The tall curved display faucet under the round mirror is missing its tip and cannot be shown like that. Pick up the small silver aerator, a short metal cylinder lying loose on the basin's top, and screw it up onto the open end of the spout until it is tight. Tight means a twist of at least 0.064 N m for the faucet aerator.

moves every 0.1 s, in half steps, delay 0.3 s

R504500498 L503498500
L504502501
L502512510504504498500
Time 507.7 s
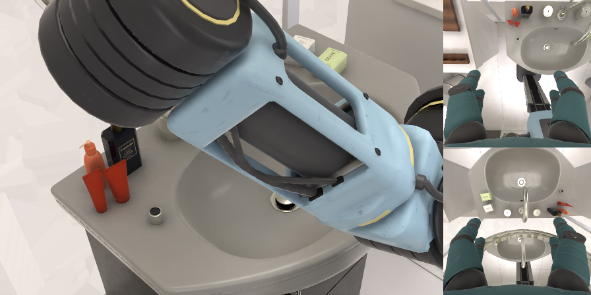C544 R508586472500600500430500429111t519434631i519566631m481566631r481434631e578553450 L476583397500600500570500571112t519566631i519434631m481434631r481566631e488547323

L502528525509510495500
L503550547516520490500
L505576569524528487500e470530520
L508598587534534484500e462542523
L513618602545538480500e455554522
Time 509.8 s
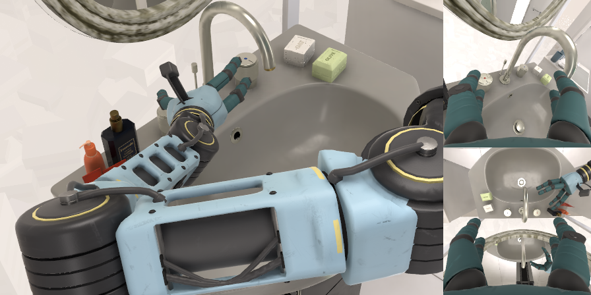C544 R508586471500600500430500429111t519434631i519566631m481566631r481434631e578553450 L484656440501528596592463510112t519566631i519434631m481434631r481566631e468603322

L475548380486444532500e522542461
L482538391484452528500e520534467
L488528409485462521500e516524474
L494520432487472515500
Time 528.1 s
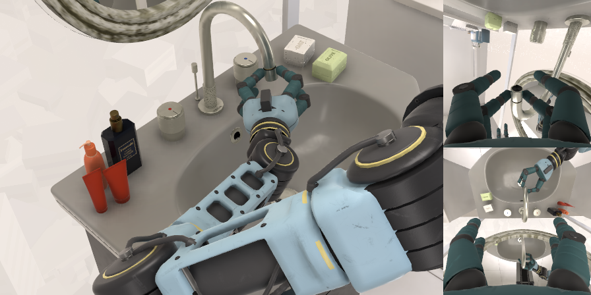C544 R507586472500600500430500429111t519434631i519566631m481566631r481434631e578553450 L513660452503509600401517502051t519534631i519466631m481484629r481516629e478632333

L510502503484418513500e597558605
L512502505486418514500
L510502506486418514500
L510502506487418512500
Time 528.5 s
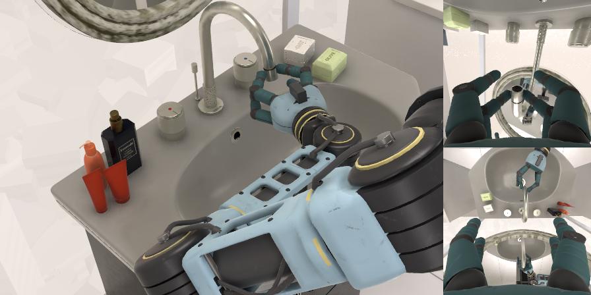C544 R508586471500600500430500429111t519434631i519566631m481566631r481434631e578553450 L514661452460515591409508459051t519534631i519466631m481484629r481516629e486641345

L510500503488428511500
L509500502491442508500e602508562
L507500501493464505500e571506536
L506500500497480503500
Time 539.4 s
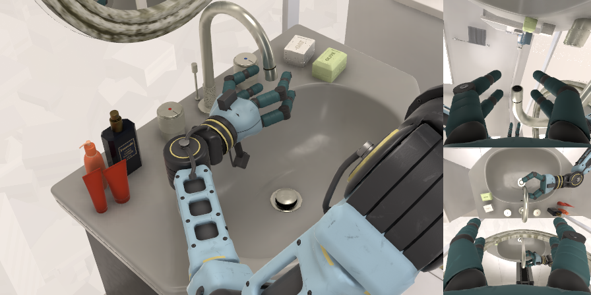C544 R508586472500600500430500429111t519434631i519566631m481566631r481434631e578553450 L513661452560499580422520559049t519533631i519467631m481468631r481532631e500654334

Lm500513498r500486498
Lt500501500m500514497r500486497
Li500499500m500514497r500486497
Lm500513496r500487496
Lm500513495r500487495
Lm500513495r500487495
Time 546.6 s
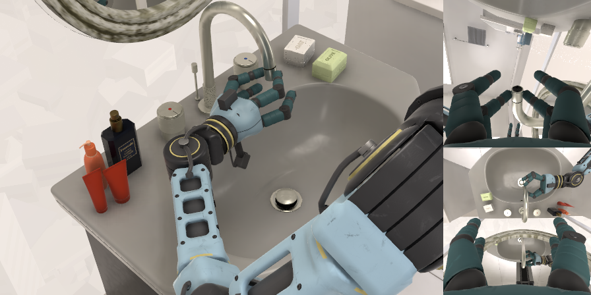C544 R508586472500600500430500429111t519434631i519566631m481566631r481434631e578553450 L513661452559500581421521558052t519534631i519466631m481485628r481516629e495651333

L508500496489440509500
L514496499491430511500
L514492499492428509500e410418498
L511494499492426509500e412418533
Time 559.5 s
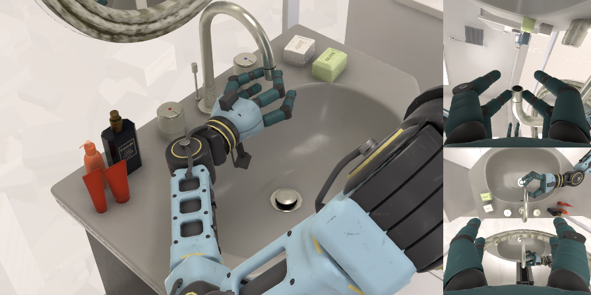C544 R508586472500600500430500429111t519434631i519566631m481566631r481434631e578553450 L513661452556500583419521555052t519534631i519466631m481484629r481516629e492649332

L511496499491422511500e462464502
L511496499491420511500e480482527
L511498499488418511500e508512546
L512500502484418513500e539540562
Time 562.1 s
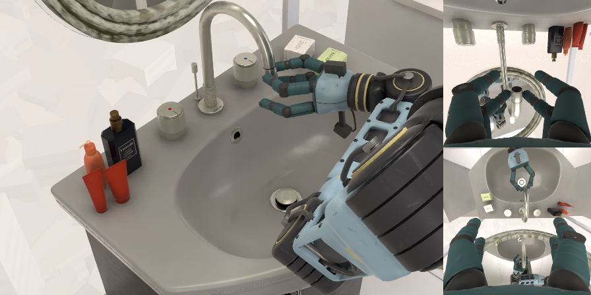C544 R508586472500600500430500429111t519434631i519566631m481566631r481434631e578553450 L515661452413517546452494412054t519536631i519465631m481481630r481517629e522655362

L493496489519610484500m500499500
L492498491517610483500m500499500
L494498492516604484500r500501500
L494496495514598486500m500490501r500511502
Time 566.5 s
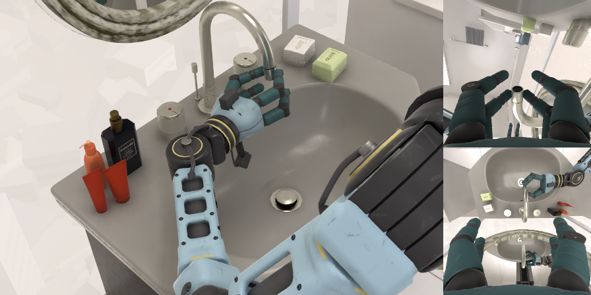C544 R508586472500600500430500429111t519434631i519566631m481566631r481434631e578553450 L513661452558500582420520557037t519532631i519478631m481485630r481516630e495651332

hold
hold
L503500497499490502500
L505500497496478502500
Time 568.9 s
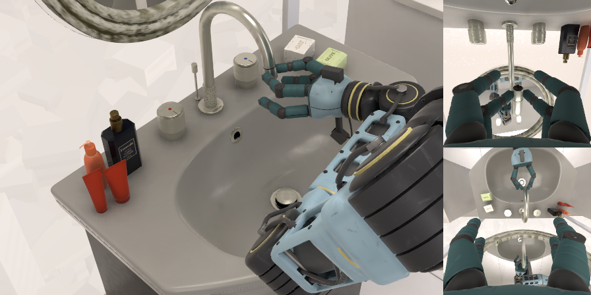C544 R508586472500600500430500429111t519434631i519566631m481566631r481434631e578553450 L515661452418517555444497417052t519534631i519466631m481487628r481517631e514654359

hold
hold
hold
hold
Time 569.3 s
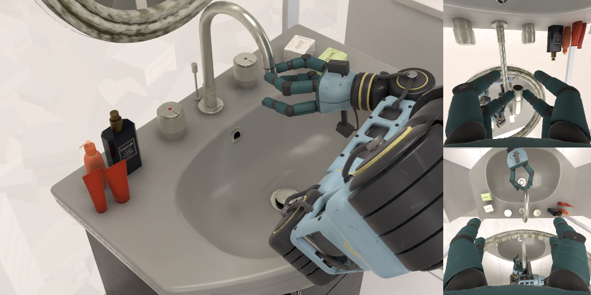C544 R508586472500600500430500429111t519434631i519566631m481566631r481434631e578553450 L516661452411516542457493410052t519534631i519466631m481488627r481516630e522653365

Lm500512496r500485494
Lm500504499r500496499
Lt500501500i500499500m500499500r500501500
Lt500503500i500497500m500497500r500503500
Lt500499500i500501500
Li500502500
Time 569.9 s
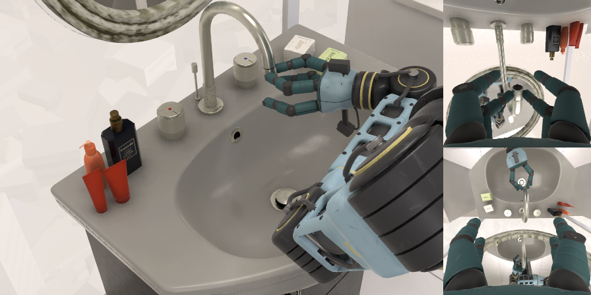C544 R508586472500600500430500429111t519434631i519566631m481566631r481434631e578553450 L516660452410516541458493410052t519534631i519466631m481487627r481517630e523653366

Lt500497500
hold
Lm500502500
hold
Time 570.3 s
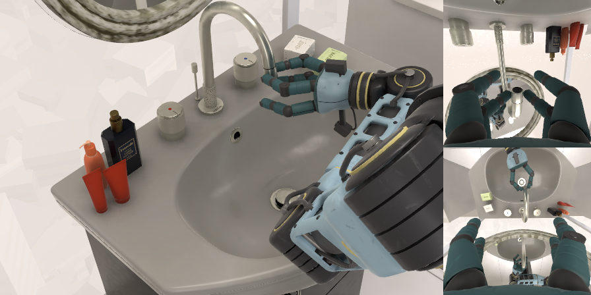C544 R508586472500600500430500429111t519434631i519566631m481566631r481434631e578553450 L515661452410516541458493410051t519534631i519466631m481483628r481519630e523653366

Lm500503499
hold
Lm500503499
Lm500503499
hold
Lm500504499
hold
L498498496
L497498495
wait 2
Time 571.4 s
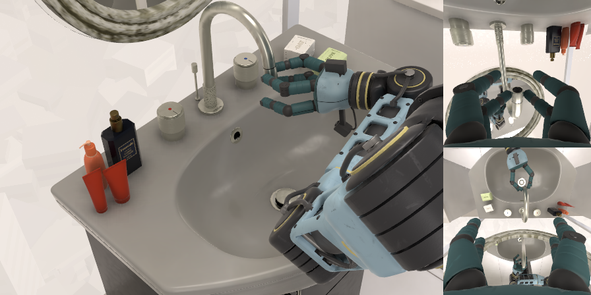C544 R508586472500600500430500429111t519434631i519566631m481566631r481434631e578553450 L515661452410516541458493410050t519533631i519467631m481484628r481519630e522653366

Lm500505498
hold
hold
hold
hold
hold
Lm500506498
hold
hold
hold
hold
Lm500507498
hold
Lm500507497
hold
hold
hold
hold
Lm500507498
hold
hold
Lm500508497
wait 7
Lm500508497
Lt500501500i500499500m500501499r500503501
Lm500492500r500511501
Lr500511501
Lm500493499r500511500
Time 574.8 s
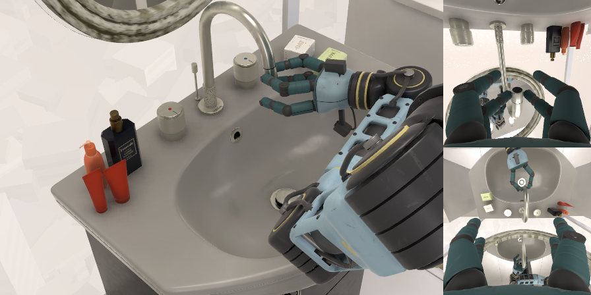C544 R508586472500600500430500429111t519434631i519566631m481566631r481434631e578553450 L514661452410516541457493410050t519533631i519467631m481484628r481519630e522653366

Lm500489501r500508500
Lm500488502r500505500
Lm500493502
Lm500496502
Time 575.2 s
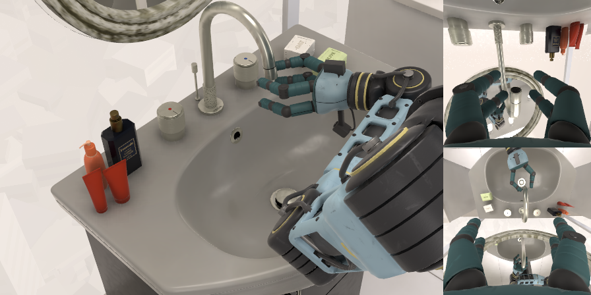C544 R508586472500600500430500429111t519434631i519566631m481566631r481434631e578553450 L514661452410516541458493410051t519534631i519466631m481476627r481531631e522653365

Lm500498502
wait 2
L501500496503514497500
L500500494504530495500e450506463
L495500491509558492500
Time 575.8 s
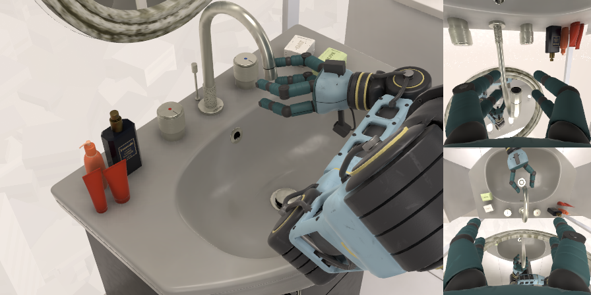C544 R508586472500600500430500429111t519434631i519566631m481566631r481434631e578553450 L514661452410516541458493410051t519534631i519466631m481466631r481534631e522653365

L492498488513580488500
L490498487517598486500
L493496486517602486500
L496498486513586488500e377440394
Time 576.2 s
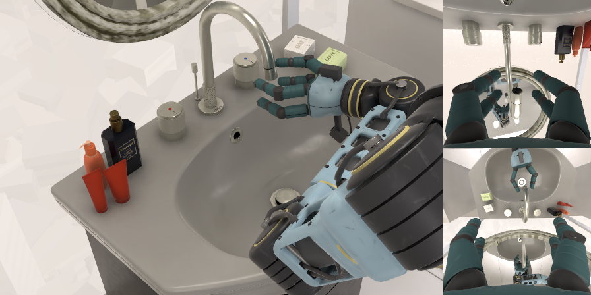C544 R508586472500600500430500429111t519434631i519566631m481566631r481434631e578553450 L514661452417518553446496416051t519534631i519466631m481466631r481534631e516654360

L499498489509564489500
L501498493505538494500
L503498497503520497500
L503500500
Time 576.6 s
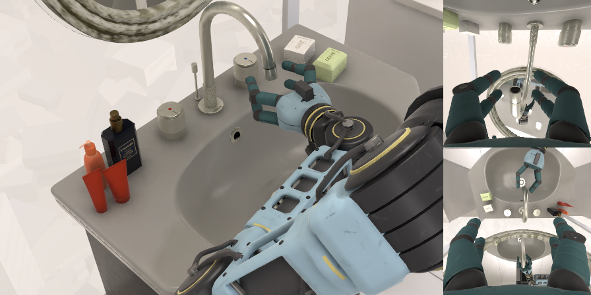C544 R507586471500600500430500429111t519434631i519566631m481566631r481434631e578553450 L513661451459516590410508458051t519534631i519466631m481466631r481534631e494649341

hold
hold
hold
hold
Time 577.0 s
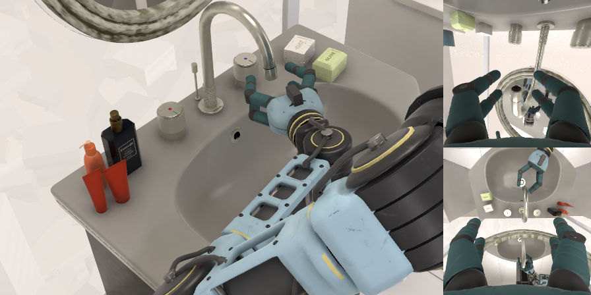C544 R508586472500600500430500429111t519434631i519566631m481566631r481434631e578553450 L514661451471515594405510469051t519534631i519466631m481466631r481534631e488645336

hold
L503498500
L503498503
hold
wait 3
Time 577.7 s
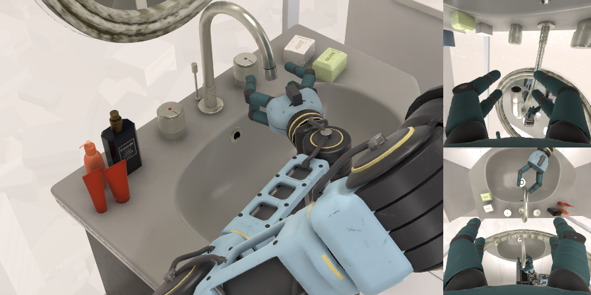C544 R508586472500600500430500429111t519434631i519566631m481566631r481434631e578553450 L514661451471515595405510469051t519534631i519466631m481466631r481534631e488645336

Lm500509501r500491501
Lm500513498r500486498
Lm500514498r500486498
Lm500514497r500486497
Lm500513496r500487496
Lm500513496r500487496
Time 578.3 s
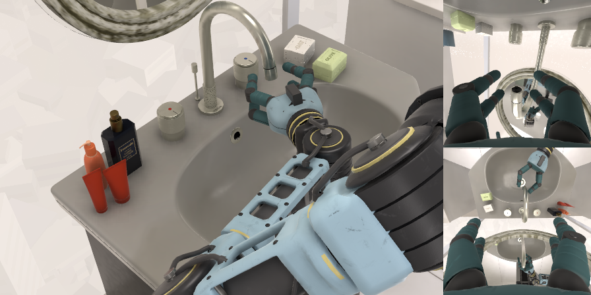C544 R508586472500600500430500429111t519434631i519566631m481566631r481434631e578553450 L514661452471515595405510469051t519534631i519466631m481472631r481528631e488645336

Lm500513495r500487495
hold
hold
hold
hold
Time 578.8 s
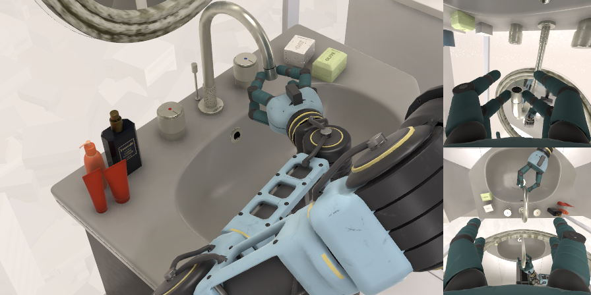C544 R508586472500600500430500429111t519434631i519566631m481566631r481434631e578553450 L514661452471515594405510469051t519534631i519466631m481483629r481516629e488645336

L503498497
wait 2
L503500497500498500500t500494500i500506500m500495503r500505503
L503500497500496500500t500488500i500512500
Lt500488500i500512500m500495502
Lt500492500i500509500m500500501r500500501
L501498498t500494498i500509497m500513497r500488497
Lt500496500i500505500m500504500r500498500
Lt500493498i500510497m500509497r500491497
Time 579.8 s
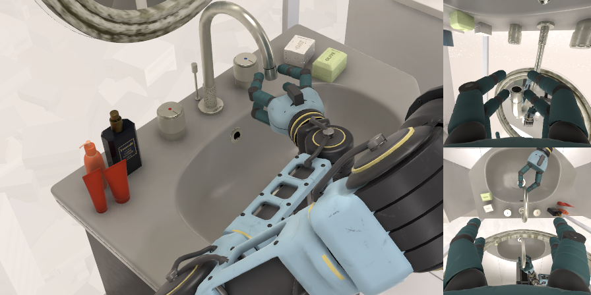C544 R508586472500600500430500429111t519434631i519566631m481566631r481434631e578553450 L514661451470515594406510468030t519522631i519476631m481479631r481520631e488645336

Lt500489496i500516494m500517493r500483493
Lt500506500i500496500m500521490r500479490
Lt500518502i500488503m500520491
Lt500519503i500487504r500481491
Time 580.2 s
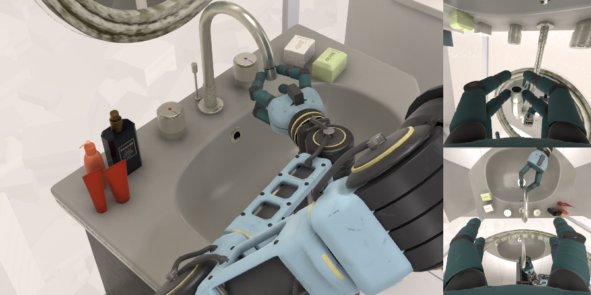C544 R508586472500600500430500429111t519434631i519566631m481566631r481434631e578553450 L514661451469515594406510468014t519515630i519485630m481482631r481516631e489645336

Lt500513501i500488502
Li500489501
Li500490500
Li500492500
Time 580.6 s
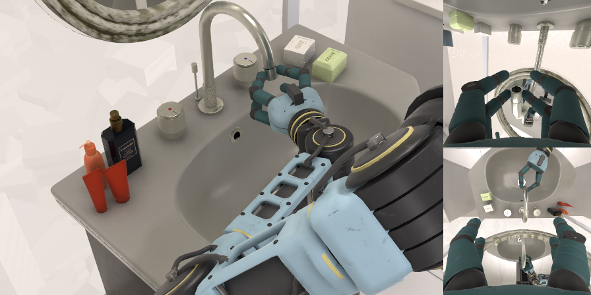C544 R508586472500600500430500429111t519434631i519566631m481566631r481434631e578553450 L514661451469516594406510468035t519530631i519479631m481483631r481515630e489645336

hold
hold
hold
L504498498499492502500
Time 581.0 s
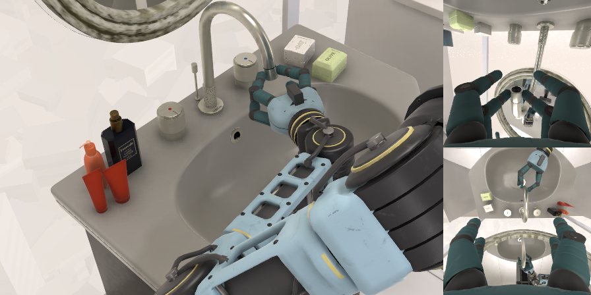C544 R508586472500600500430500429111t519434631i519566631m481566631r481434631e578553450 L514661451469516594406510468049t519534631i519468631m481483631r481515630e489645336

L504498498497482503500
L506498500495466506500
L507498501492452509500
L507498501492444509500
L507498501491442508500
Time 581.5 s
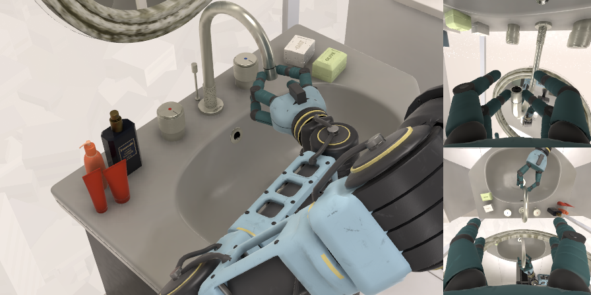C544 R508586472500600500430500429111t519434631i519566631m481566631r481434631e578553450 L514661451465516592408509463051t519534631i519467631m481483630r481515630e490646337

L506500502492450506500
L503500503493458505500
L502500501496470505500
L500500500497478503500
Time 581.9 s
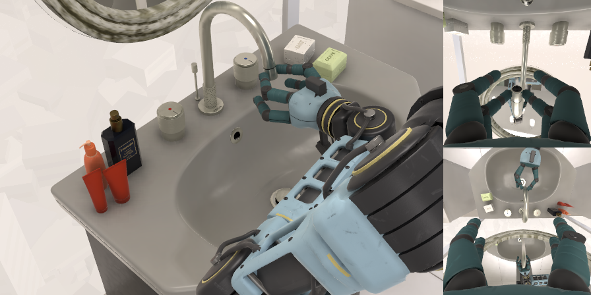C544 R508586472500600500430500429111t519434631i519566631m481566631r481434631e578553450 L514661451439517578422503438051t519534631i519467631m481484630r481516631e500652346

hold
hold
hold
hold
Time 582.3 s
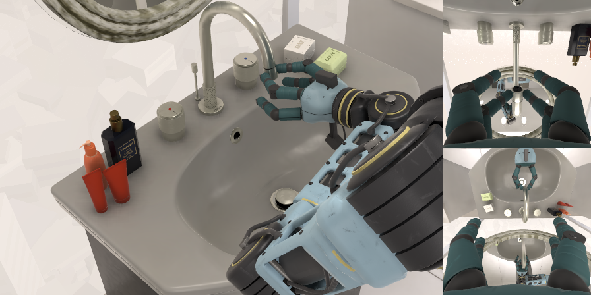C544 R508586472500600500430500429111t519434631i519566631m481566631r481434631e578553450 L515661452427517566433499426051t519534631i519467631m481485629r481517631e509654354

Lm500499499r500501499
Lm500493500r500509500
Lm500494499
Lm500494499r500510501
Lm500491500r500510500
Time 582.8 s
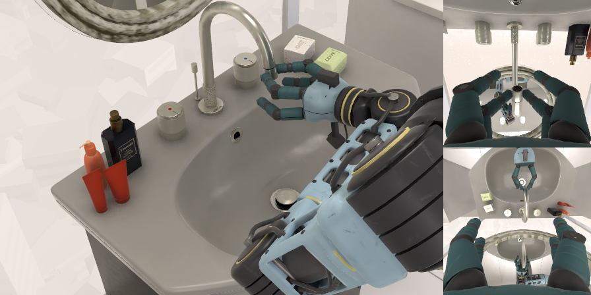C544 R508586472500600500430500429111t519434631i519566631m481566631r481434631e578553450 L515661452426517565434499425051t519534631i519467631m481485629r481517631e510655355

Lm500487502r500510500
hold
Lm500493502
hold
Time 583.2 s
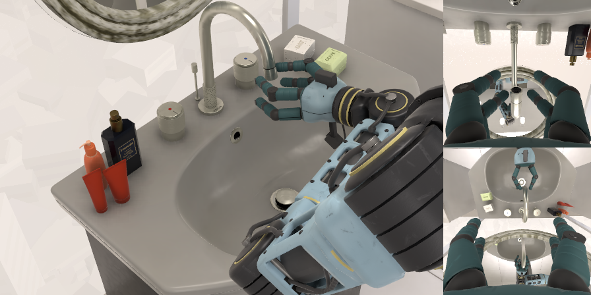C544 R508586472500600500430500429111t519434631i519566631m481566631r481434631e578553450 L514661452426517565434499425051t519534631i519466631m481477628r481527631e510655355

hold
L506498492t500512500i500488500m500488501r500512500
L517496483t500518500i500482500m500482500r500518500
L537492466e504504493
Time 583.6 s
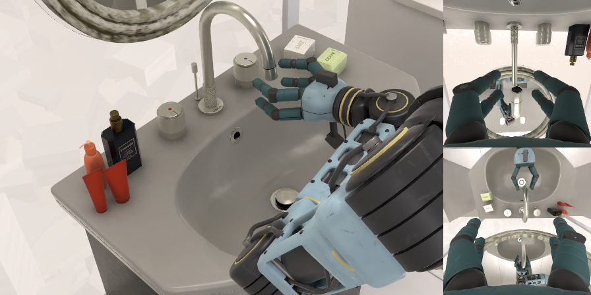C544 R508586472500600500430500429111t519434631i519566631m481566631r481434631e578553450 L514661452426517565434499425051t519534631i519467631m481466631r481534631e510655355

L555488450
L571488434
L582488425500502500500
L589488416e548530459
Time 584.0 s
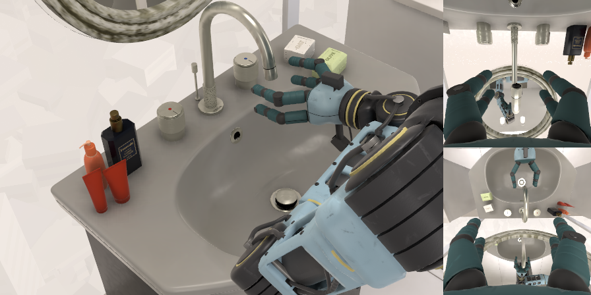C544 R508586472500600500430500429111t519434631i519566631m481566631r481434631e578553450 L516661450426517565434499425080t519549631i519453632m481452631r481548631e510655354

L592488413500502500500e570538441
L580490424e575536435
L560492441e566526443
L537494466e542516462
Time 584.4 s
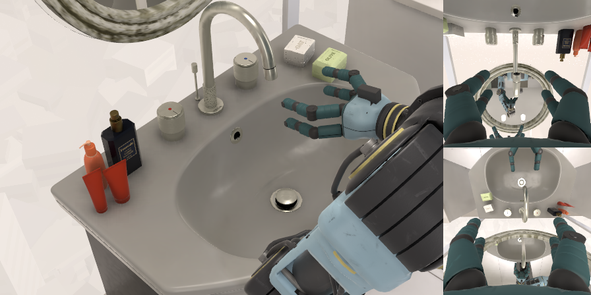C544 R508586472500600500430500429111t519434631i519566631m481566631r481434631e578553450 L528659439427518566433499426086t519551631i519449631m481449631r481551631e514658350

hold
hold
hold
hold
